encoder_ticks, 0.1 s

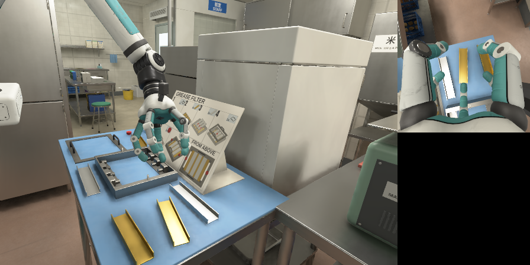R joints 30 31 112 -64 43 -91, 455 -404 187, -12 -63 -76, -42 73 -54, 94, tips 0 -59 147, 51 -17 147, 31 43 147, -32 43 147, -51 -17 147. Torso joints 782. Base. Camera 221 -859 408, 56 77 -32, 82 -58 4
2390,2404,3320,1315,2532,1016,94,0,-59,147,51,-17,147,31,43,147,-32,43,147,-51,-17,147,782,0,0,2048

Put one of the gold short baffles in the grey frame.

2440,2454,3273,1377,2484,1079,90,0,-55,147,51,-17,147,31,43,147,-31,43,147,-51,-17,147,782,0,0,2048
